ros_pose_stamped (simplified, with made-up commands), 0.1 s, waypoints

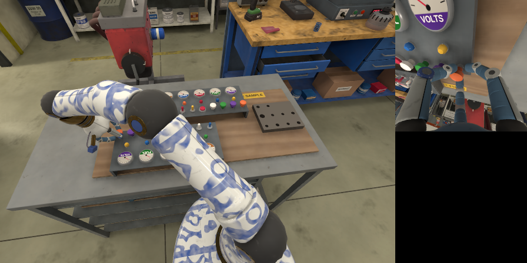R 485 395 950, 24 -26 -94, 56 82 -9, 25, tips 0 -17 145, 15 8 147, -25 11 150. Base. Camera 14 141 1542, 60 -9 -80, -14 -99 0
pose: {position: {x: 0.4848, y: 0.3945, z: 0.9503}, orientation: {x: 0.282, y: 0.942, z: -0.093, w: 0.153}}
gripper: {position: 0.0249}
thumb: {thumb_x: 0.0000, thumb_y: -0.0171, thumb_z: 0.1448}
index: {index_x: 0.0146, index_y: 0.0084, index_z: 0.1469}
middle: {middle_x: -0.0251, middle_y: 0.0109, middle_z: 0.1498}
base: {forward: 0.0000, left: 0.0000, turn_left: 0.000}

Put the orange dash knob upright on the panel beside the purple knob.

pose: {position: {x: 0.4847, y: 0.3943, z: 0.9506}, orientation: {x: 0.282, y: 0.942, z: -0.096, w: 0.152}}
gripper: {position: 0.0333}
thumb: {thumb_x: 0.0000, thumb_y: -0.0261, thumb_z: 0.1428}
index: {index_x: 0.0152, index_y: 0.0090, index_z: 0.1469}
middle: {middle_x: -0.0281, middle_y: 0.0129, middle_z: 0.1498}
base: {forward: 0.0001, left: 0.0005, turn_left: 0.000}
